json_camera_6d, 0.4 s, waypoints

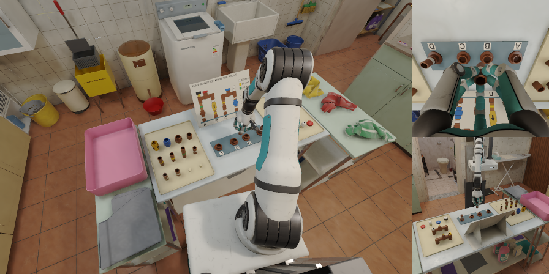R 211 -48 1030, 0 57 82, -85 -43 30, 19, tips 0 -17 146, 17 -5 146, 11 14 146, -11 14 146, -16 -5 146. Base. Camera 978, 0 -57 -82
{"arm": {"position": [0.211, -0.048, 1.030], "rotation": [-0.526, 0.697, -0.488, -0.850, -0.434, 0.297], "gripper": 0.019, "thumb": [0.000, -0.017, 0.146], "index": [0.017, -0.005, 0.146], "middle": [0.011, 0.014, 0.146], "ring": [-0.011, 0.014, 0.146], "little": [-0.016, -0.005, 0.146]}, "base": [0.000, 0.000, 0.000]}

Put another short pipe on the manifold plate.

{"arm": {"position": [0.265, -0.063, 1.068], "rotation": [-0.527, 0.699, -0.483, -0.850, -0.433, 0.299], "gripper": 0.004, "thumb": [0.000, -0.004, 0.139], "index": [-0.005, 0.002, 0.133], "middle": [-0.003, -0.004, 0.133], "ring": [0.003, -0.002, 0.134], "little": [0.005, 0.002, 0.134]}, "base": [0.000, 0.000, 0.000]}
